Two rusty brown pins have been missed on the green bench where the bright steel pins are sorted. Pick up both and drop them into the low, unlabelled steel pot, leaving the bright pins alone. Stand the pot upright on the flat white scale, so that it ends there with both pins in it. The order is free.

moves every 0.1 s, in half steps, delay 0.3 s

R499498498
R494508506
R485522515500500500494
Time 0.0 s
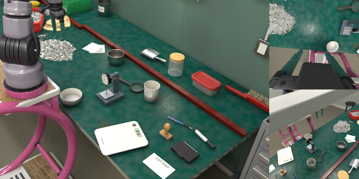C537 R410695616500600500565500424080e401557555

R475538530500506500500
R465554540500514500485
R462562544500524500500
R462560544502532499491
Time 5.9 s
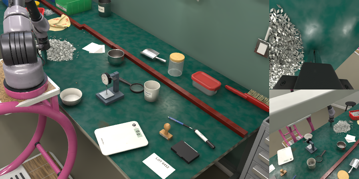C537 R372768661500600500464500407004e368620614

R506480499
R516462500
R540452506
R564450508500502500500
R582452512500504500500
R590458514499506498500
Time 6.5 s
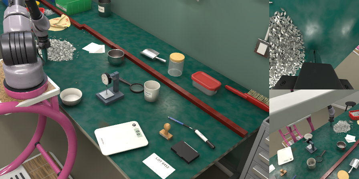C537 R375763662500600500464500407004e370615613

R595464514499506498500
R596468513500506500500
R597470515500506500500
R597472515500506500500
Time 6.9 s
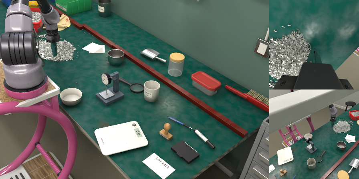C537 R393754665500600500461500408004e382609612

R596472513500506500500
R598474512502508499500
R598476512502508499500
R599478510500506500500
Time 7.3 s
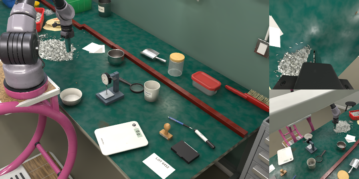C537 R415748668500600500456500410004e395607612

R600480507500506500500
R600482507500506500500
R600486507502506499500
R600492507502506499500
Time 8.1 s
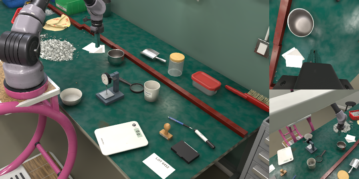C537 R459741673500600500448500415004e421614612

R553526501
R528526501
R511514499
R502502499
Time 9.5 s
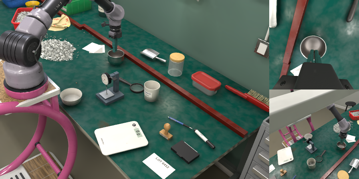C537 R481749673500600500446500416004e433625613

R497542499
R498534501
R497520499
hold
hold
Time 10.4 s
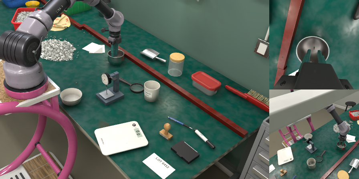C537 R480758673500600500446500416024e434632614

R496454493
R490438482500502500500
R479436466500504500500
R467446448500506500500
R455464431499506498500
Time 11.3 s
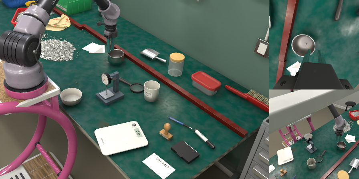C537 R472742660501600501442501418024e425607607

R427520421500508500500
R426520420500508500500
R427522421498510501500
R428526423498508501500
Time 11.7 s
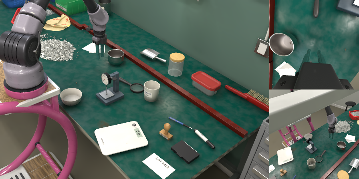C537 R456746642501600500437501422024e420598604

R428532423500508500500
R434540425500508500500
R446548434
R456554449500502500500
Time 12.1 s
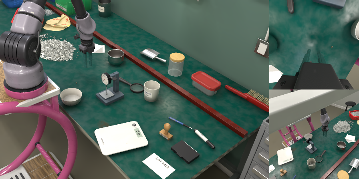C537 R441751625501600500432501427024e420596602

R474546469
R488532486
R495516496
hold
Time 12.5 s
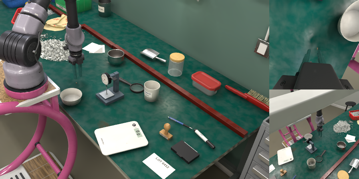C537 R429763612501600500430501429024e428603604

hold
hold
hold
hold
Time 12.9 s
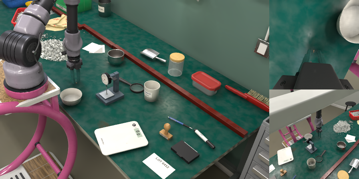C537 R429766611501600500430501429024e429605605

R500504500
R498508501
R498508501
R498506501
R500506500
R499506498
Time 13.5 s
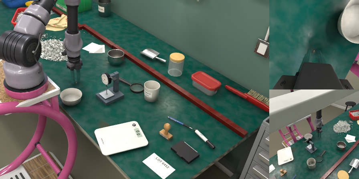C537 R429768611501600500430501429024e430607606

R499504498
R499498498
hold
hold
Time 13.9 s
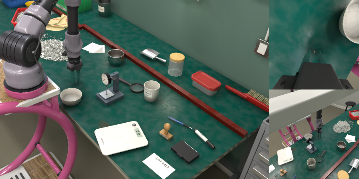C537 R429768612501600500430501429024e430608606

hold
hold
hold
hold
R499496498500500500476
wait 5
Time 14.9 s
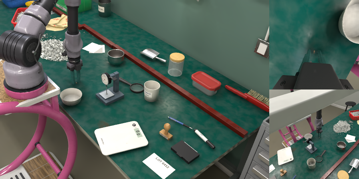C537 R429768611501600500430501429007e430607606

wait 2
R502478504
R508458511
R524448532
R542448552
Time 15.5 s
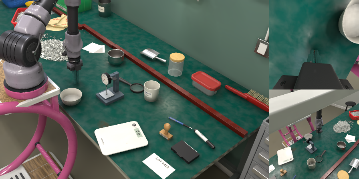C537 R429768611501600500430500429004e429606605

R554450566
R561456574
R565460576500500500500
R566462575
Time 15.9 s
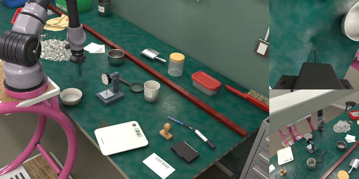C537 R436757620500600500430501429004e420598603

R568464574
R566464575500500500500
R567466577
R570472578
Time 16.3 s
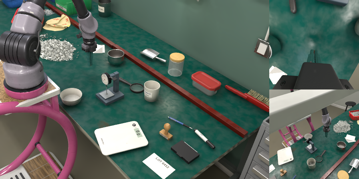C537 R451749637500600500430500429004e417600605

R569480581
R568490579
R563508573
R553524564
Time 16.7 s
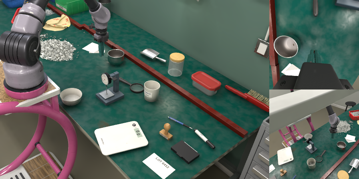C537 R466742654500600499430499429004e421608609

R536532544
R517530523
R505516509
hold
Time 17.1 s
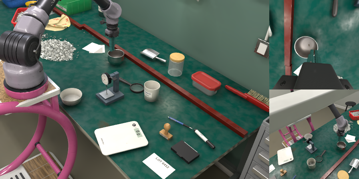C537 R479745670500600499430499429004e428623614

R499498498
hold
R499502498
R499516498
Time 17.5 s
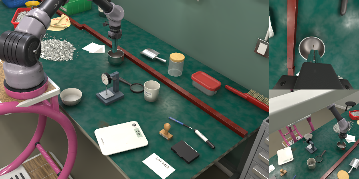C537 R480749672500600500430500429004e429626615

R499534498500500500526
R499540498
R499536498
R497518499
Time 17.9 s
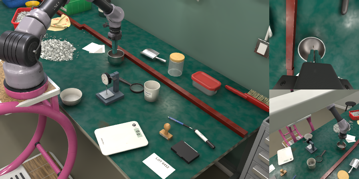C537 R480753672500600500430500429004e429629615

R497504499
hold
hold
hold
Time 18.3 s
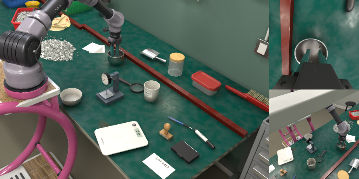C537 R480758672500600500430500429030e430633616

hold
hold
hold
R499494498
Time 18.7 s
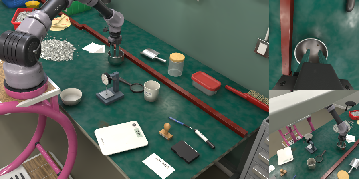C537 R480758672500600500430500429030e430633616

R499478498
R498462496
R491456491497500504500
R484458484496500505500
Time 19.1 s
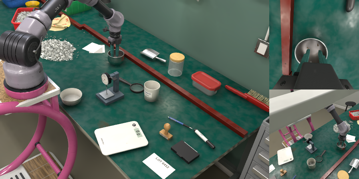C537 R480757672500600500430500429030e430631616

R474476473496500505500
R467496465496500505500
R473522471494500506500
R484536484496500505500
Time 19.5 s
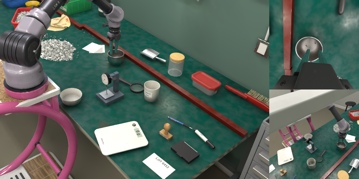C537 R477749669497600498430497429030e428624614

R493540492496500502500
R496530497
R497516499
hold
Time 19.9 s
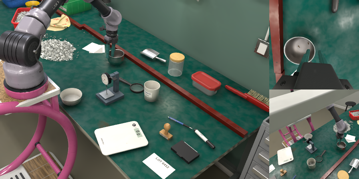C537 R473756665494600494430492429030e428627615

hold
R499498498500500500470
hold
hold
hold
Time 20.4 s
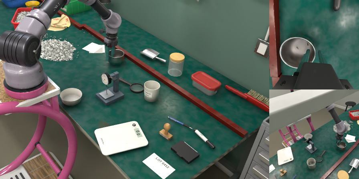C537 R473759665494600494430492429030e428629616

hold
hold
R501482497
R504466491
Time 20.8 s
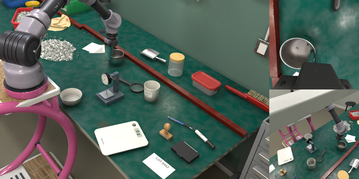C537 R473759665494600494430492429003e428629616

R514450476
R523442458
R534442438
R542450422
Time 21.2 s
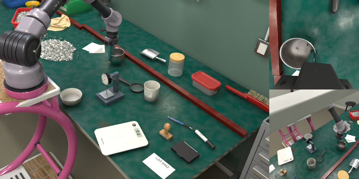C537 R475753662494600494430492429003e429624614

R545460411e538442456
R543468408e539448456
R542474406e534456458
R540478403e532460459
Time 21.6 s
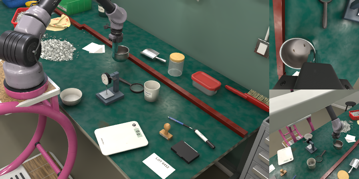C537 R484743646494600494430492429003e434610606

R537482402
R535484401
R531486399
R527488396
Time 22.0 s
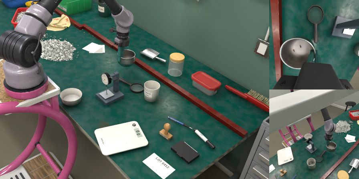C537 R493738625494600494430492429003e442601596

R523490396
R519492398
R514494397
R510492394
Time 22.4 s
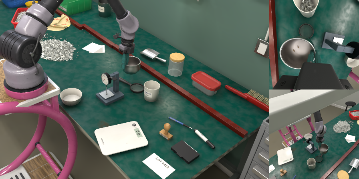C537 R499736603494600494430492429003e449594586

R506494394
R501496394
R497498395
R492498395
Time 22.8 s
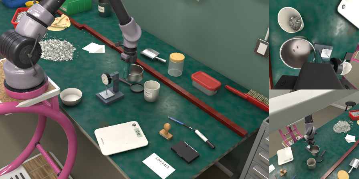C537 R502736580494600494430492429003e456589574

R488498395
R486500396
R483502395
R479504395
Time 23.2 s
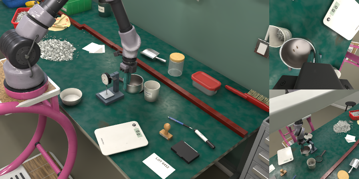C537 R501736556494600494430492429003e462585560

R477504396
R477506396
R475508397
R475512400
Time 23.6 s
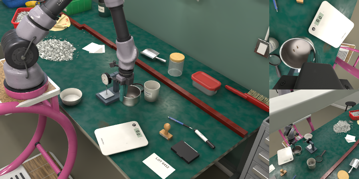C537 R497738533494600494430492429003e468583545

R473518401
R472522403
R475528413
R478532427
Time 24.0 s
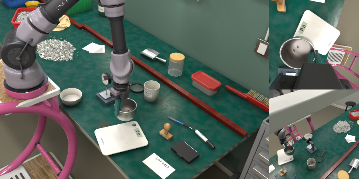C537 R492741511494600494430492429003e474584526

R484532454
R490526478
R496514493
hold
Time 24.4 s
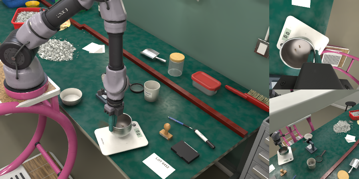C537 R487749495494600494430492429003e479589510

hold
R499496498
R499498498
R498504501
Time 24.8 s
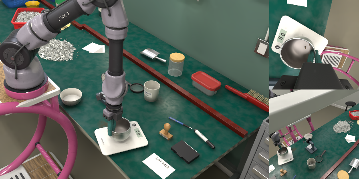C537 R487751494494600494430491429003e481591508

R498510501
R498510501
R498508501
R498504501
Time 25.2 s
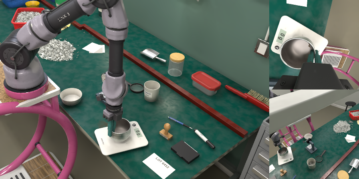C537 R487752494494600494430491429003e482593508

R498502501
hold
hold
hold
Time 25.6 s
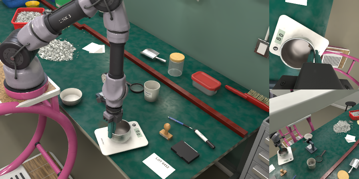C537 R487754494494600494430491429003e483594507

hold
hold
hold
hold
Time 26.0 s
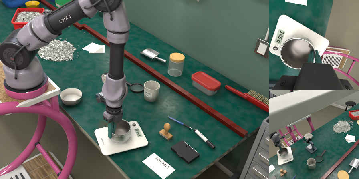C537 R487754494494600494430492429003e483594507

R498498501500500500532
hold
hold
hold
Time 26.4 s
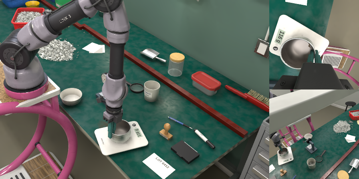C537 R487754494494600494430491429003e483594507

hold
hold
R497492499
R498478501
